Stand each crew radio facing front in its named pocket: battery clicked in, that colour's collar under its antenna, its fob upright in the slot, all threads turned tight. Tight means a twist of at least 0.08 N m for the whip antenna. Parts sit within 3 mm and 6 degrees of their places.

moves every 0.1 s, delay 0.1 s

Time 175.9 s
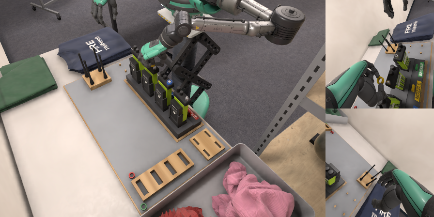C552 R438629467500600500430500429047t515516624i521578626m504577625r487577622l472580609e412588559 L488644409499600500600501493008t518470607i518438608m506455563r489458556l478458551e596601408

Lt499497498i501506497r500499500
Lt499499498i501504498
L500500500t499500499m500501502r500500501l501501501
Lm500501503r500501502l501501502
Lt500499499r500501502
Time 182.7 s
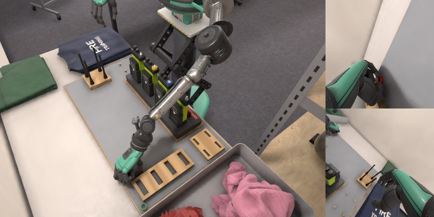C552 R438629467500600500430500429047t515516624i521578626m504577625r487577622l472580609e412588559 L470695315520588456590501544008t517469607i518436608m506457574r490460566l478461560e538608392

L511476508500505500500t500498498i501505498m500500497r500500497l501500497
L519465516500508500500t500496498
L529457524499509500500t500497499i500503499m500500497r500500497l501500497
L535451529499508500500t500496499m500500497r500500497l501500497
L538447531500508500500i500504498m500500497r500500497
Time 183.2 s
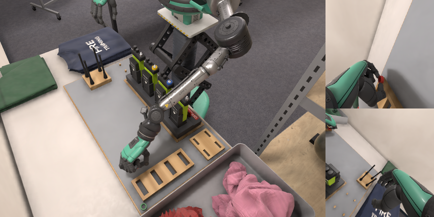C552 R438629467500600500430500428047t515516624i521578626m504577625r487577622l472580609e412588559 L479680323516587454594501534007t518469606i518438607m507457570r490460563l479461556e563598391

L537446531501509499500t500496498i501504498m500500497r500500497l500500498
L535445530501511499500t500494498i501506498m500500497r500499497l500500498
L535446531500512499500m500500497l500499498
L537453536500513500500m500500497r500499498l500499498
L540463543501513499500t501494498e548520540
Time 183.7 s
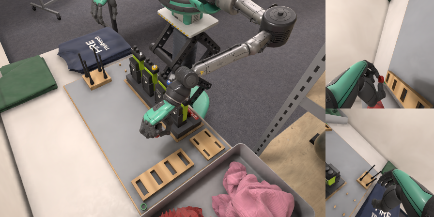C552 R438629467500600500430500429047t515516624i521578626m504577625r487577622l472580609e412588559 L497653339508587451599501517006t517468606i518438608m507457565r490460558l479460553e594600406

L541476549501512499500m500499498r500499498l500499499e544524545
L539486551501510499500
L534495545501508499500
L526498536500508499500m500499499r499498499l500499499
L517501523500507499500
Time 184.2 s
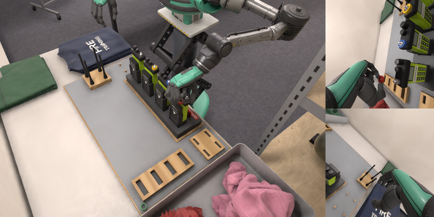C552 R438629467500600500430500429047t515516624i521578626m504577625r487577622l472580609e412588559 L515644363499587451600501499006t517468606i518438608m507456563r490459556l478459551e611609429

L510503513501505499500e507506515
L504503506501503500500t500495498i501505498
Lt500497499i500503499m500500501
Lt500498499m500501502r500500502l501501502
L500499500m500501503r500501502
